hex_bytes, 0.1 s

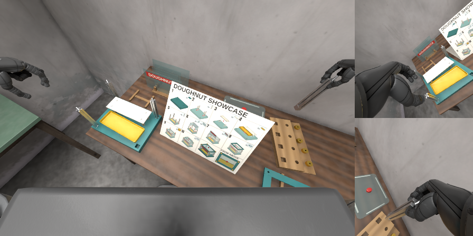R 547 342 361, 0 100 1, 4 -1 100, 14, tips 13 23 104, 21 50 106, 5 50 105, -8 35 48, -18 35 43. L -409 280 271, 0 100 -1, -42 -1 -91, 40, tips 12 -13 104, 20 -65 105, 6 -65 105, -8 -34 55, -18 -33 50. Base. Head 0 58. Camera 669, 0 85 52, 100 0 0

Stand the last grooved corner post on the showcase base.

9027D77917FE7FE7B1FF480080080080080080080080080080080080080080080080080080080080080080B800800800800800800800800800800800800800800800800800800800800
